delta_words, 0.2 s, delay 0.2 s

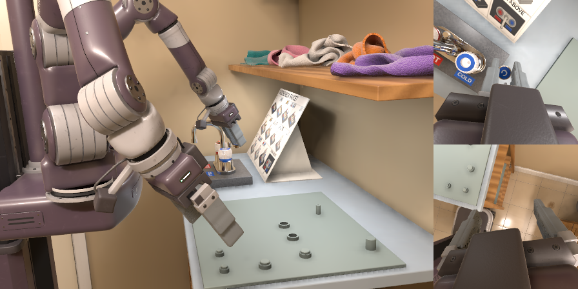R -21 237 578, 47 83 29, 53 -1 -85, 94. L 51 273 1315, 43 86 27, 55 -1 -84, 24. Base. Camera 423, -1 21 98, 100 6 0

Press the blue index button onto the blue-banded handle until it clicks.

R right 0 L left 36 down 3 away 64 tipaway 1 ccw 5 tipright 1 close 12 B500500500
